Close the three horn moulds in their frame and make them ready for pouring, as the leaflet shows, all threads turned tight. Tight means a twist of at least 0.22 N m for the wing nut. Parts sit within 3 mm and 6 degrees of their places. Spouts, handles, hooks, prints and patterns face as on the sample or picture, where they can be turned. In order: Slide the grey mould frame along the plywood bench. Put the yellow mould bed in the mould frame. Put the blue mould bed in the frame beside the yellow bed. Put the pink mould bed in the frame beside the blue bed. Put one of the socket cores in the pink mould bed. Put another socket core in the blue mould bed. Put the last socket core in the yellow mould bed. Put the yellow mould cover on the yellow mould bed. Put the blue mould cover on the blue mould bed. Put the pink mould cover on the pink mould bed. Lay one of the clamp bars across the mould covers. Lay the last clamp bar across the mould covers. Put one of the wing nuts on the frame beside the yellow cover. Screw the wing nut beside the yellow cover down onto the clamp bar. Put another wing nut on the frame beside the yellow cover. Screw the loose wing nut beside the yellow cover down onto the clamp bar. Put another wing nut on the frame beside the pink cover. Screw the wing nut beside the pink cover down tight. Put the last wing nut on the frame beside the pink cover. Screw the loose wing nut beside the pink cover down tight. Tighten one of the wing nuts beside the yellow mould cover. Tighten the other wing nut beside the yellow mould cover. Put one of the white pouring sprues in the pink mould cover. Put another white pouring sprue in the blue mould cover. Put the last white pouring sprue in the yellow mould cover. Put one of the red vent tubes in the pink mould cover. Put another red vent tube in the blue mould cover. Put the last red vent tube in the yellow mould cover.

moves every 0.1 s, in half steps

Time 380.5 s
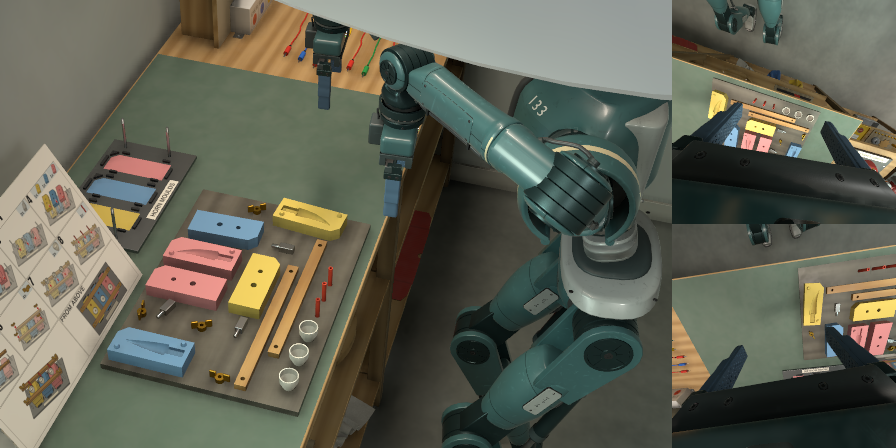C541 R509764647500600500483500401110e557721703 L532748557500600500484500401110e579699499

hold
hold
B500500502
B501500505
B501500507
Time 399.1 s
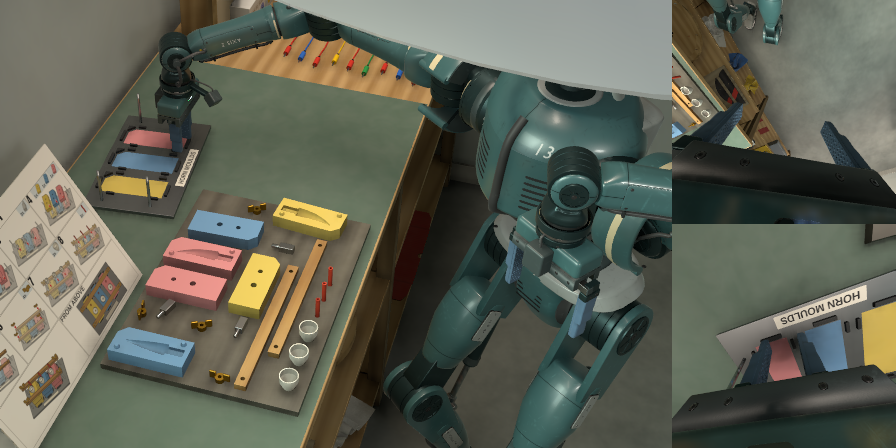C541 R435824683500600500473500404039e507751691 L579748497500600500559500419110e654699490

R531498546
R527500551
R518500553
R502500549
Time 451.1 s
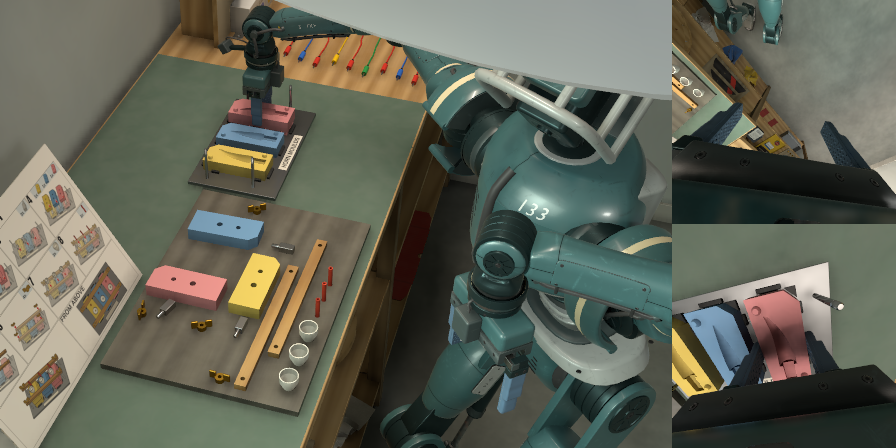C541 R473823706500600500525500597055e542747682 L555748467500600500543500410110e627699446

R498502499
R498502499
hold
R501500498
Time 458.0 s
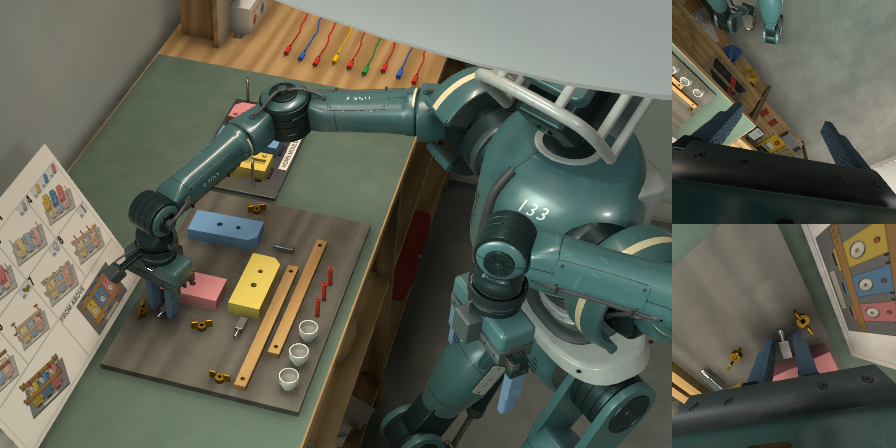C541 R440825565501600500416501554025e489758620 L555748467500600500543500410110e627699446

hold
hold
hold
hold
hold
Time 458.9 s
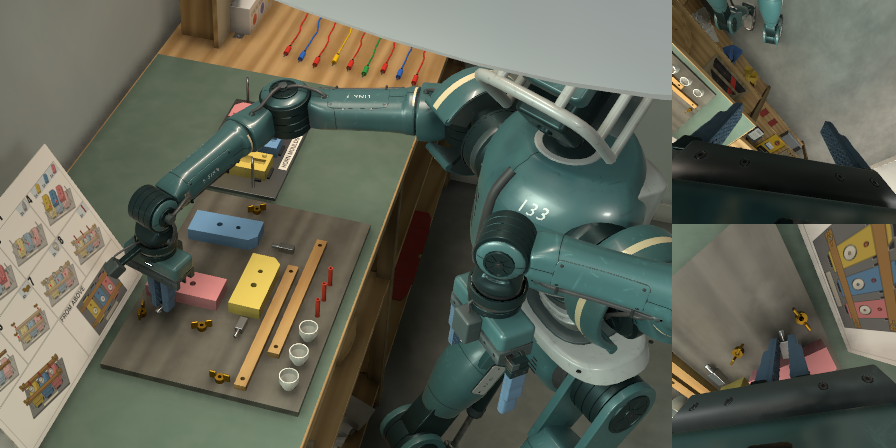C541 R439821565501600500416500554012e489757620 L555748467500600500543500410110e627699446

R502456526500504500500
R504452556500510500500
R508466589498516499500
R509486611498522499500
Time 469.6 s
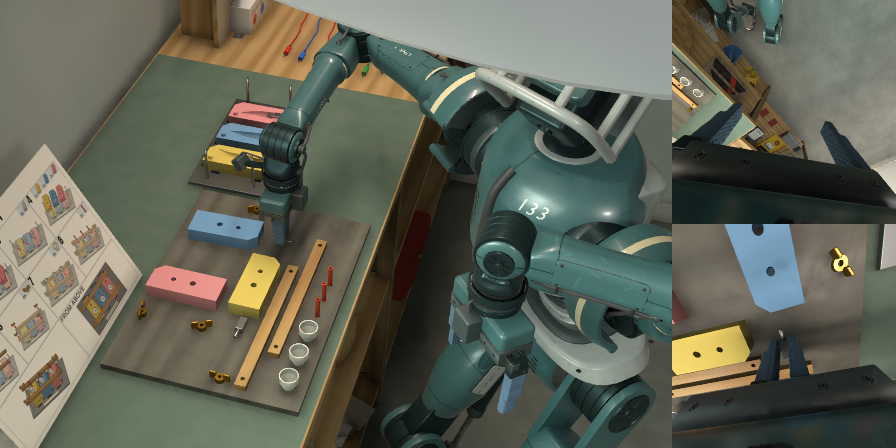C541 R488819609500600500527500596012e523751673 L555748467500600500543500410110e627699446

R489464570
R486474597
R484488611e573488535
R482496616e568492529
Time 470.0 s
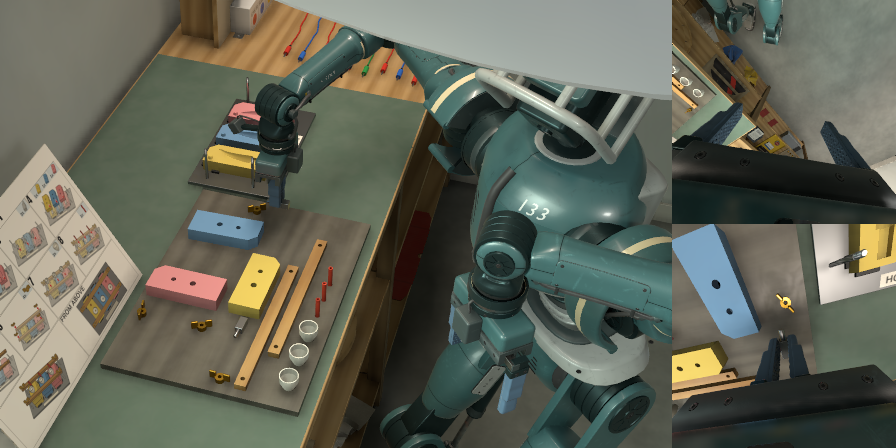C541 R485815630500600500527500596012e537747680 L555748467500600500543500410110e627699446

R482498616500498500500e557494519
R483498614e548494514
R482498616e540500512
R482498616
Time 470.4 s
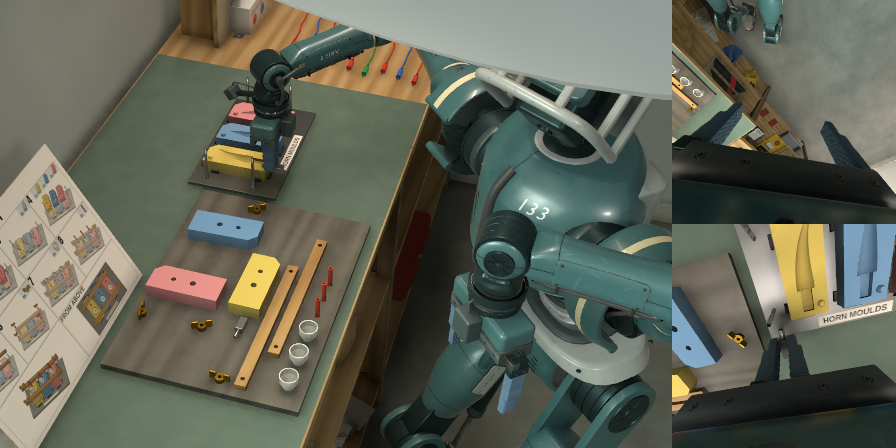C541 R481814656500600499526501596012e549747684 L555748467500600500543500410110e627699446

R483498614502498501500
R483500614
R483502608
R486508584
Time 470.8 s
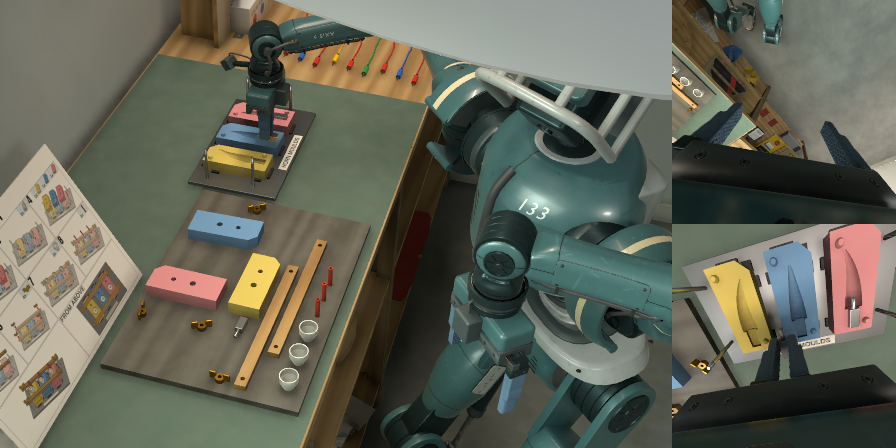C541 R477815680500600500526500597012e551746684 L555748467500600500543500410110e627699446

R492514556
R495514528
R497512508
R501508498
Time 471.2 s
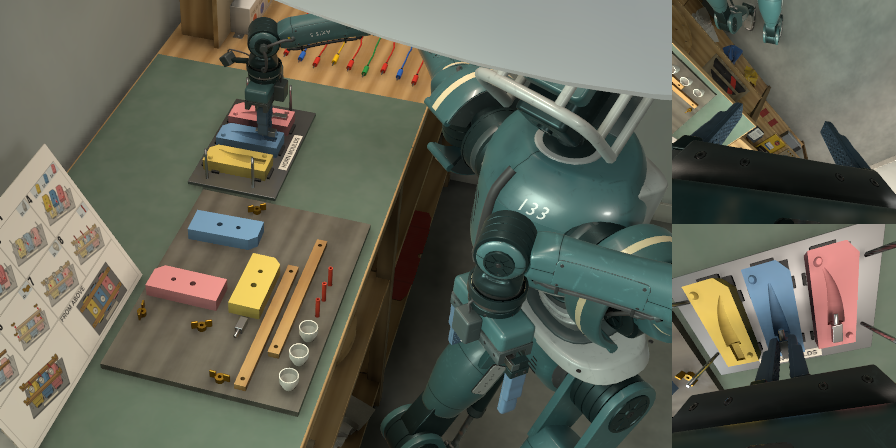C541 R476818686500600500525500597012e550746684 L555748467500600500543500410110e627699446

hold
hold
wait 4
R500504500
R500506500
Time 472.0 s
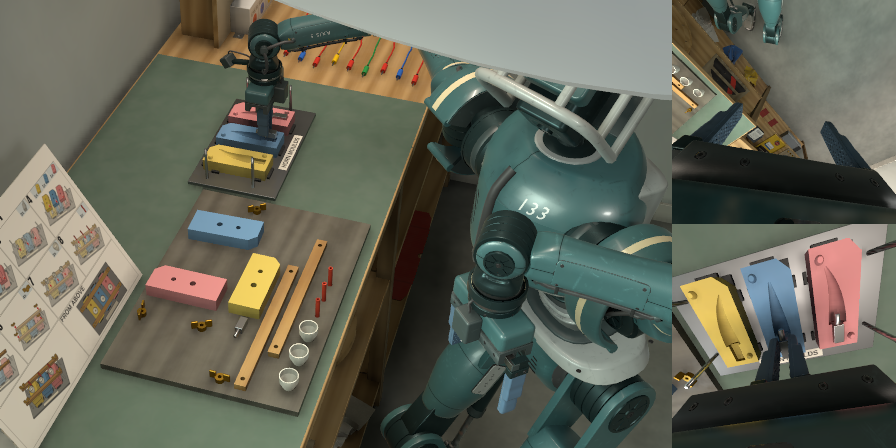C541 R476818686500600500525500597012e550746684 L555748467500600500543500410110e627699446

R501508498
R501506498
R500504500
hold
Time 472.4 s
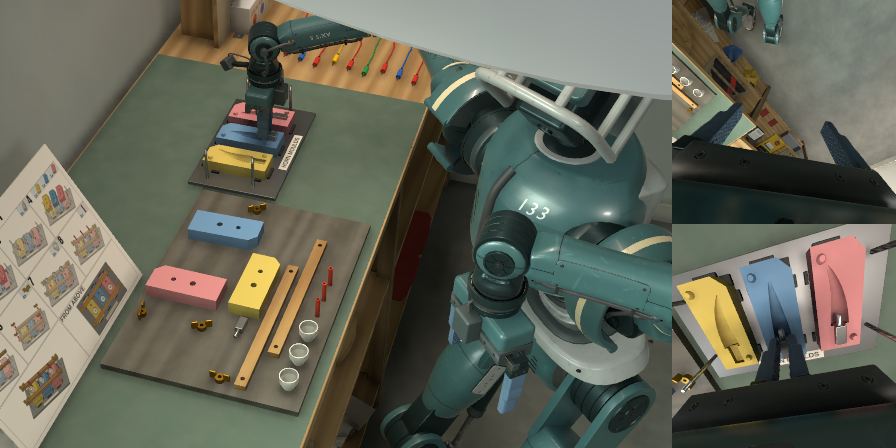C541 R476819685500600500525500597012e549746684 L555748467500600500543500410110e627699446

R500502500
R498502499
R500502500
R502502501
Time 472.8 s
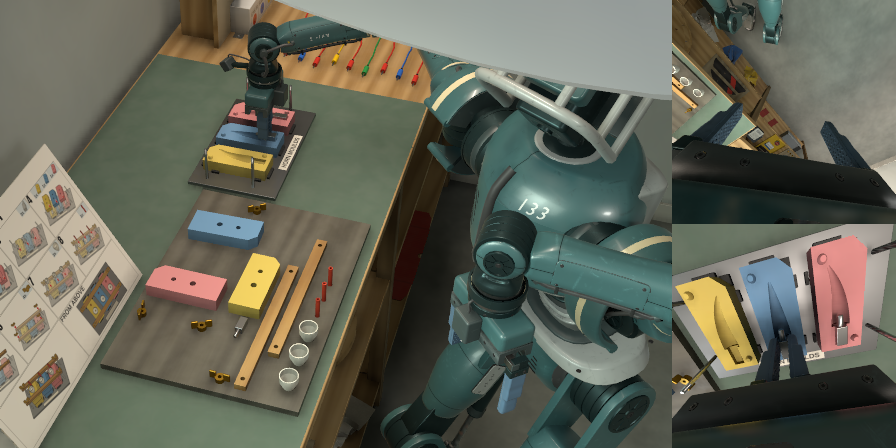C541 R476820685500600500525500597012e549746684 L555748467500600500543500410110e627699446

R502504501
R500506500
R498508499
R498506499
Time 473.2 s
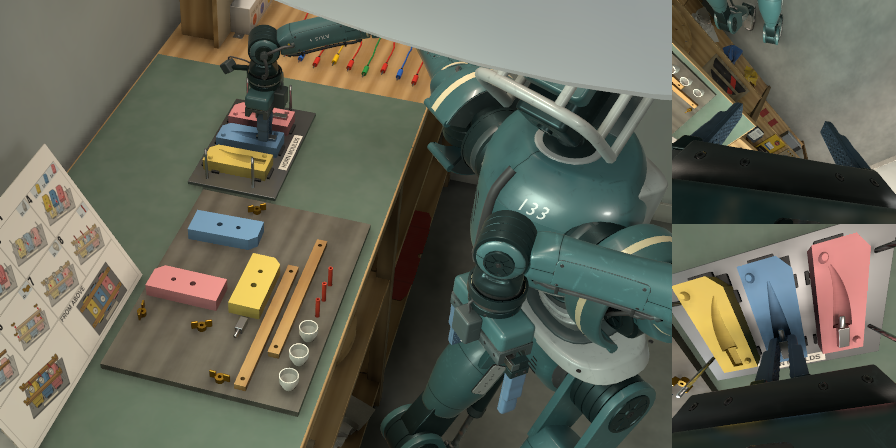C541 R476821685500600500525500597012e549746684 L555748467500600500543500410110e627699446

R500504500
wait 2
R500502500500500500510
R500502500500500500508
hold
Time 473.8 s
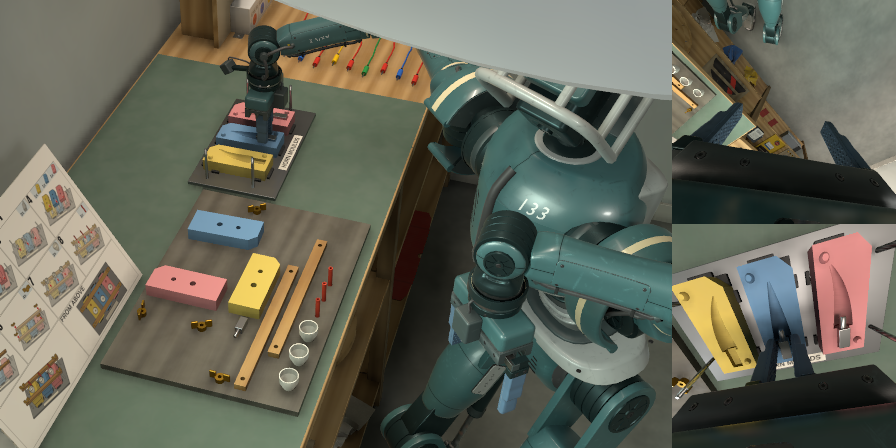C541 R476822685500600500525500597020e549746684 L555748467500600500543500410110e627699446

hold
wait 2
R500494500
R501488498500500500505e506506502
R504476489500496500500
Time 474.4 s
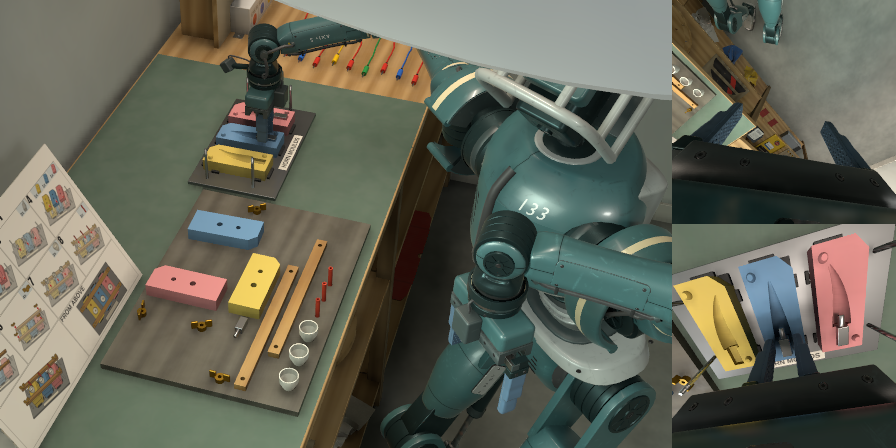C541 R476820685500600500525500597025e549746684 L555748467500600500543500410110e627699446

R505468472500492500500
R513474435500484500500
R521486400500474500500
R523494381500468500500e504500501
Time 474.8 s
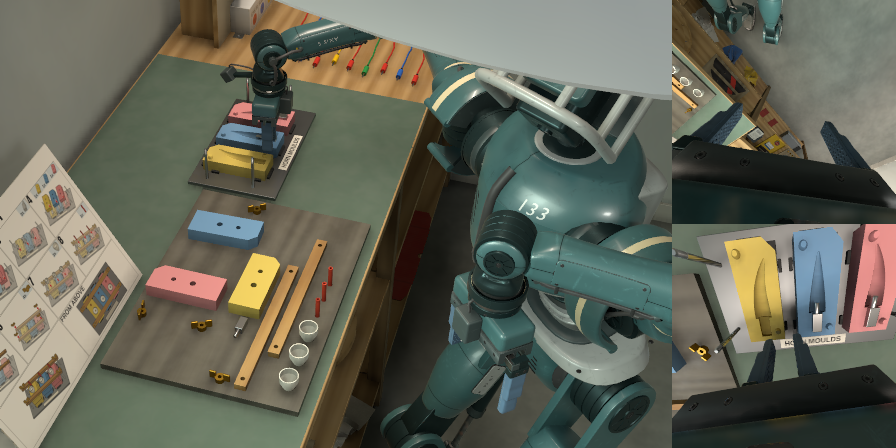C541 R480815668500600501510499600025e552745684 L555748467500600500543500410110e627699446

R522498379498464499500e488506498
R514500378499460497500e468506494
R505500377499458497500e453508490
R500500375498456499500
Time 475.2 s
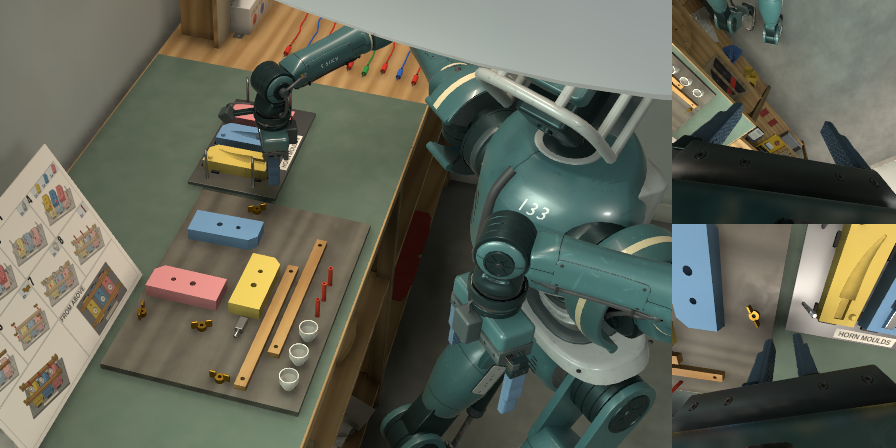C541 R482815641500600500479500598025e546747683 L555748467500600500543500410110e627699446

R495500376500454500500
R493502377500452500500
R490500379498452499500
R486500379498452499500
